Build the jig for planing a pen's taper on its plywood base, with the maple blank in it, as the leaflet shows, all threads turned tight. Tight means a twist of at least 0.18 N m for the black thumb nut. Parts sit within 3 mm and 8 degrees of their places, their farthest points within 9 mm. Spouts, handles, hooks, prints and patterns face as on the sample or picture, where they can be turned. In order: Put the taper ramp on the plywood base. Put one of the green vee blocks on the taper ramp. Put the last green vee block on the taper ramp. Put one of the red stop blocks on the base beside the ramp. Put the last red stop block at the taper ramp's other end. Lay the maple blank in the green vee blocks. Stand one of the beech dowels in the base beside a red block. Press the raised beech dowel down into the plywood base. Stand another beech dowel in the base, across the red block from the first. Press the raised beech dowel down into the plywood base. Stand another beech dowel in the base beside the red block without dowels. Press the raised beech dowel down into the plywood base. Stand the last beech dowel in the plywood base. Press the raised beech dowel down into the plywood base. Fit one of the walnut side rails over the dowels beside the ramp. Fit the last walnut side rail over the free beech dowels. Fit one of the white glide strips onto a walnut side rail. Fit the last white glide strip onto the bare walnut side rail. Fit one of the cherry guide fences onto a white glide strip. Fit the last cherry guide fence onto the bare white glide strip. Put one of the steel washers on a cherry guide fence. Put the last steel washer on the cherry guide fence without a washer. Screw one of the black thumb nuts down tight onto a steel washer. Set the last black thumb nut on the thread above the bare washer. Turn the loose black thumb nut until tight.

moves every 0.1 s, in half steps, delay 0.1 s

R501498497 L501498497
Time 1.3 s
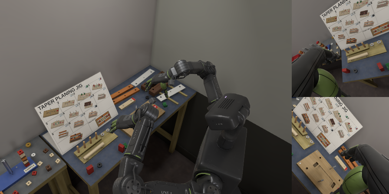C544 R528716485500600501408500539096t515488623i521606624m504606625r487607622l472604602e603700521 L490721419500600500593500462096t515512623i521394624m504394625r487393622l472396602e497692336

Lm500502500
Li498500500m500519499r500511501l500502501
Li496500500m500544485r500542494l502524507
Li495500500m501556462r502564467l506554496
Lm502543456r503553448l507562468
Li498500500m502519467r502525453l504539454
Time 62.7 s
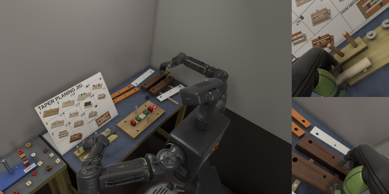C544 R552770596501600501425500566027t515518624i515576625m507543574r490540566l479539560e633724536 L442797441500600500575500434015t515474624i515433626m507456574r490460566l479461560e459716355

Lt500496500i501507500
Lt500496500i501507500
Lt500500499i500503499
Lt500495498i501507497r500500499l500500499
Lt501490497i502512495m500500497r500500497l500500497
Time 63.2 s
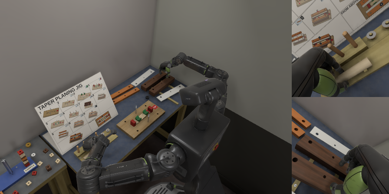C544 R552770596501600501425500566027t515518624i515576625m507543574r490540566l479539560e633724536 L442797441500600500575500434009t515472624i515439626m507456574r490460566l479461560e459716355

Lt501487497i502514495
Lm500500497r500500497
Lm500500497r500500497l501499497
Lm500500497
Lm500500497r500500497
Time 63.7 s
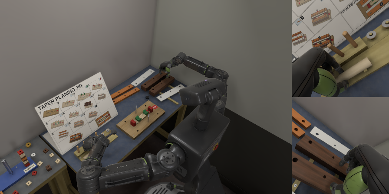C544 R552770596501600501425500566027t515518624i515576625m507543574r490540566l479539560e633724536 L442797441500600500575500434007t515470624i516440625m507456569r490460561l479460555e459716355

L501496497m500500497r500499497l500500498
L504484500
L509470505m500500497r500499497l500500498
L526464523
L544464541m500500497r500499498l500499498
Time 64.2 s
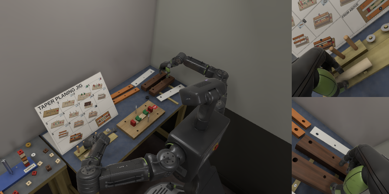C544 R552770596501600501425500566027t515518624i515576625m507543574r490540566l479539560e633724536 L445792444500600500575500434008t515470624i516440625m507456565r490459557l479460552e459715356

L557462555e487478557
L564460561502500499500e489474571
L569462563m500499499r500498499l500499500e492476577
L569468563e495480584
L569476563502500499500e500488590
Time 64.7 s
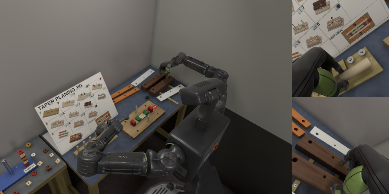C544 R552770596501600501425500566027t515518624i515576625m507543574r490540566l479539560e633724536 L462782461501600500575500434008t515470624i516440625m507455563r490457556l478459551e456709375

L570484565e505488592
L571494566
L571496566502500499500
L571496566
L570498565501500497500e528502593
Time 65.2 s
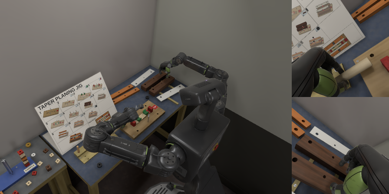C544 R552770596500600501425500566027t515518624i515576625m507543574r490540566l479539560e633725536 L482780480501600502576500435008t515470624i516440625m507455563r490457556l478458551e460708401

L571498566e533502590
L571498566504500498500e541506589
L572500566e546510585
L570496565e551510580
L566498562502500499500e551512571
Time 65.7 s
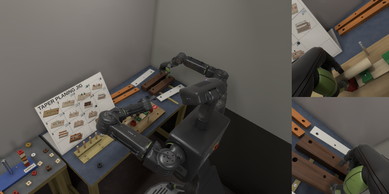C544 R552770596501600501425500566027t515518624i515576625m507543574r490540566l479539560e633724536 L502780500502600503576500435008t515470624i516440625m507455563r490457556l478458551e472709425

L559498556e552512564
L545504539502500499500
L528508522e523520527
L512506508e510522513
hold
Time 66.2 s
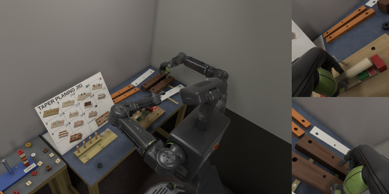C544 R552770596500600501425500566027t515518624i515576625m507543574r490540566l479539560e633724536 L512782510503600503576500435008t515470624i516440625m507455563r490457556l478458551e480714436

hold
hold
hold
L499502498502500499500
L497504499504498498500
L496506497
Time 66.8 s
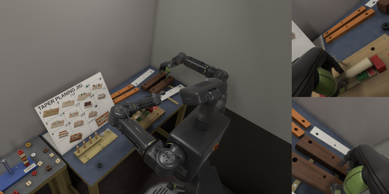C544 R552770596500600501425500566027t515518624i515576625m507543574r490540566l479539560e633724536 L512782510503600505576500435008t515470624i516440625m507455563r490457556l478458551e480715435

L498508496
L500508496
L501506497
L501506497
L499506498
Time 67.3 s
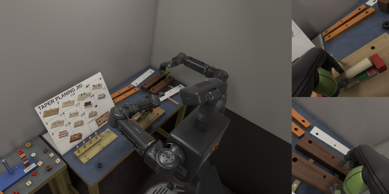C544 R552770596500600501425500566027t515518624i515576625m507543574r490540566l479539560e633724536 L512785510504600505576501435008t515470624i516440625m507455563r490457556l478458551e480716435

L499508498
L500508496
L500508496
L501506497
L501502497
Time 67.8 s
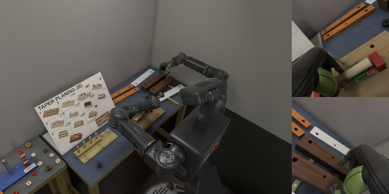C544 R552770596500600501425500566027t515518624i515576625m507543574r490540566l479539560e633724536 L512788510504600505576501435008t515470624i516440625m507455563r490457556l478458551e480718436

hold
hold
L501496497
L501494497
L499494498t502487496i502512496
hold
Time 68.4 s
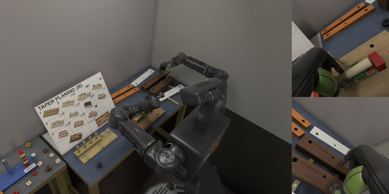C544 R552770596500600501425500566027t515518624i515576625m507543574r490540566l479539560e633724536 L512788510504600505576501435008t515470624i516440625m507455563r490457556l478458551e480718436

hold
hold
L501496497
hold
L500496496
L500496496
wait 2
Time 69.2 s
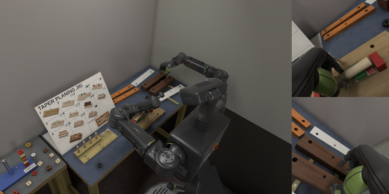C544 R552770596500600501425500566027t515518624i515576625m507543574r490540566l479539560e633724536 L512787510504600505576501435008t516470624i516440625m507455563r490457556l478458551e480718435

hold
L499500498500504500500
L498504501500506500500
L497508499
L497508499
L501496497
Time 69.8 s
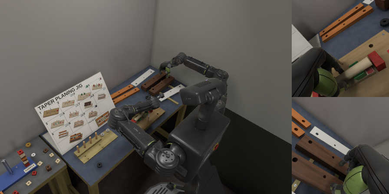C544 R552770596500600501425499566027t515518624i515576625m507543574r490540566l479539560e633724536 L512788510504600505574501433008t516471624i516441625m507455563r490457556l478458551e479718435

L499496498
hold
hold
L500498496
hold
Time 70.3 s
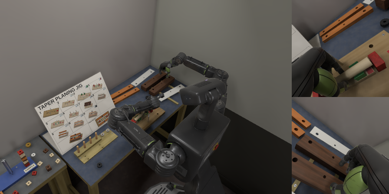C544 R552770596500600501425500566027t515518624i515576625m507543574r490540566l479539560e633724536 L512788510504600505575501433008t516471624i516440625m507455563r490457556l478458551e479718435

hold
L498494496
L498492496
hold
L501496497
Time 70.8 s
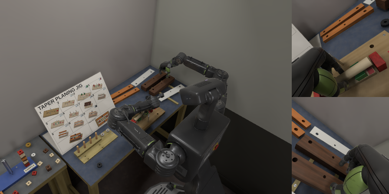C544 R552770596500600501425500566027t515518624i515576625m507543574r490540566l479539560e633724536 L511787510504600505575501433008t516471624i516440625m507455563r490457556l478458551e479718435

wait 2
L499498498
L500502500500502500500
L500506500
L499506498
L499508498
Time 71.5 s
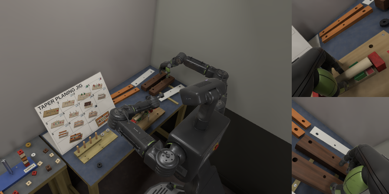C544 R552770596500600501425499566027t515518624i515576625m507543574r490540566l479539560e633724536 L511788511504600505574501433008t516471624i516440625m507455563r490457556l478458551e479719435

L499496498
hold
hold
hold
hold
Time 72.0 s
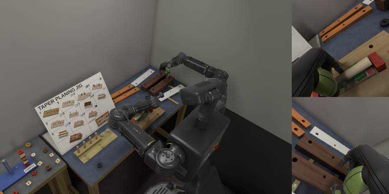C544 R552770596501600501425500566027t515518624i515576625m507543574r490540566l479539560e633724536 L511788511504600505574500433008t516471624i516441625m507455563r490457556l478458551e479719435

hold
hold
L499494498
L499492498
hold
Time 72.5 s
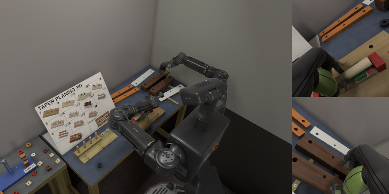C544 R552770596500600501425500566027t515518624i515576625m507543574r490540566l479539560e633724536 L511787511504600505574500433008t516471624i516441625m507455563r490457556l478458551e479718435

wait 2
L500498496
L499502494
L498506492
L499506494
L500508496
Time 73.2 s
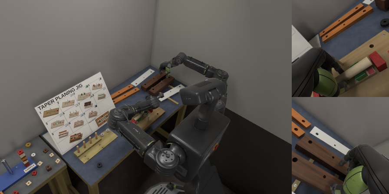C544 R552770596500600501425500566027t515518624i515576625m507543574r490540566l479539560e633724536 L511788510504600505574501433008t516471624i516441625m507455563r490457556l478458551e479719435

L501508497t500486496i502510497
L501498497
hold
hold
hold
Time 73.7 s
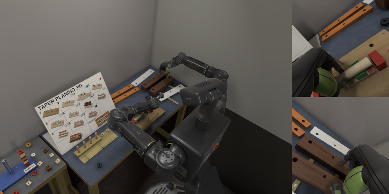C544 R552770596500600501425500566027t515518624i515576625m507543574r490540566l479539560e633724536 L511788510504600505574500433008t516470624i516440625m507455563r490457556l478458551e479719435

hold
hold
hold
L501494497
L501492497
